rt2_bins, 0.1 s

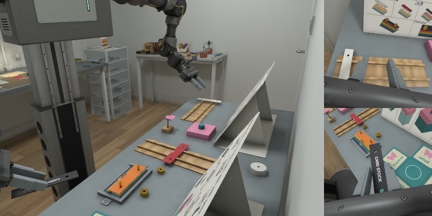R 472 -292 144, 21 76 -62, 96 -27 0, 27. L 261 611 118, 78 11 -61, 13 -99 -2, 38. Base. Camera 990 -407 487, -66 65 -37, 71 70 -3

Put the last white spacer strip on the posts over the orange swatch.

0 128 128 128 128 128 128 203 123 143 124 127 127 135 167 128 128 128
